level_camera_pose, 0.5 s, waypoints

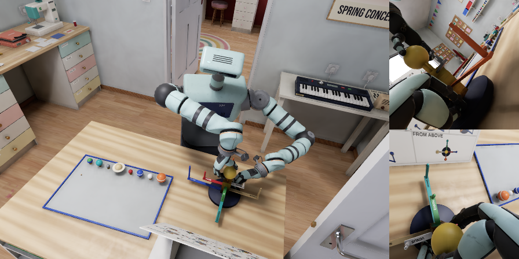R 184 735 576, 56 82 13, -80 58 -18, 44, tips 11 9 104, 20 66 105, 5 66 105. L 235 861 600, -49 83 -25, 75 55 37, 0, tips 13 -40 98, 22 -41 105, 4 -40 103. Base. Camera 888, 4 67 74, 100 -7 0
R546684394556582513420558482044t500500500i500500500m500500500 L559715400451583475575555537000t500500500i500500500m500500500 B500500500

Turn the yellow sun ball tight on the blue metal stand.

R546684393555582519423558473048t500497500i500503500m500503500 L559717400451584476575555537000t496504501i500501500m500499502
